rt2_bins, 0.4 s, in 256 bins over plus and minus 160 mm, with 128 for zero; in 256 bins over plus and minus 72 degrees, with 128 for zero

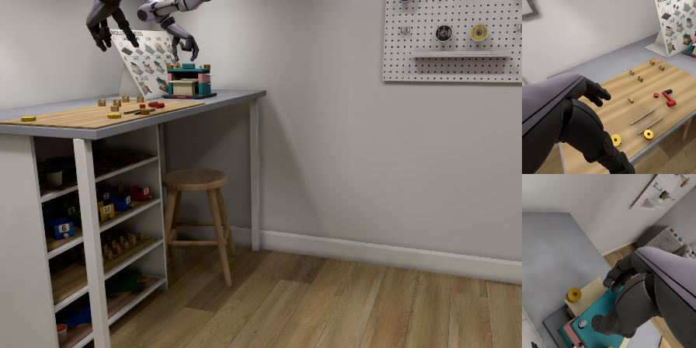R 353 -507 957, 0 0 -100, -92 -40 0, 46, tips 16 16 124, 23 76 125, 5 76 125, -11 40 66, -27 38 60. L 160 200 1010, -12 -41 -90, -98 22 3, 96, tips 15 10 124, 26 -104 125, 5 -104 126, -11 -40 66, -27 -38 59. Base. Camera -689 1386 998, 34 -91 -24, -94 -35 -1

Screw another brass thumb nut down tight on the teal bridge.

0 129 120 131 128 128 194 137 128 128 128 128 128 128 128 128 128 128 128 128 128 128 128 128 128 128 128 128 128 0 128 128 128 128 128 128 128 128 128 128 128 128 128 128 128 128 128 128
